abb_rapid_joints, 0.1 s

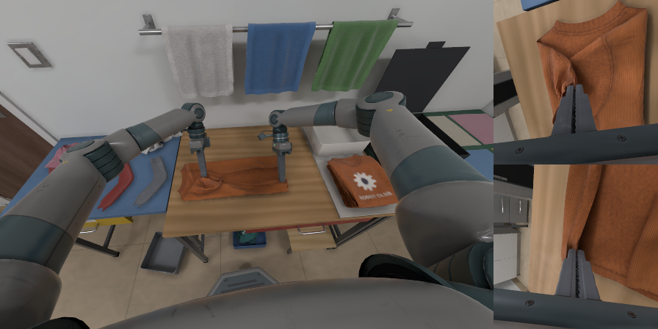R joints 80 30 -113 72 117 -90 -51, 524 -238 33, -63 3 -77, 77 -4 -64, 2. L joints 69 16 -81 66 90 -102 -42, 595 99 56, -45 2 -89, 89 -4 -45, 2. Torso joints 747. Base. Camera 132 -13 685, 60 -10 -79, -17 -99 0
T_ROB_R: MoveAbsJ [80.0,29.5,-113.3,71.8,117.4,-89.9,-50.7], vmax, fine, tool0;
T_ROB_R: g_MoveTo 2.3;
T_ROB_L: MoveAbsJ [69.1,16.0,-81.5,65.7,89.9,-102.3,-42.4], vmax, fine, tool0;
T_ROB_L: g_MoveTo 2.4;
Set_torso [747.0];
Set_base [0.0,0.0,0.0];

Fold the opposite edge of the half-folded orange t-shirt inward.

T_ROB_R: MoveAbsJ [78.9,27.7,-113.2,67.3,118.5,-92.4,-52.9], vmax, fine, tool0;
T_ROB_R: g_MoveTo 0.0;
T_ROB_L: MoveAbsJ [68.8,14.1,-81.8,60.7,89.7,-102.5,-45.3], vmax, fine, tool0;
T_ROB_L: g_MoveTo 0.0;
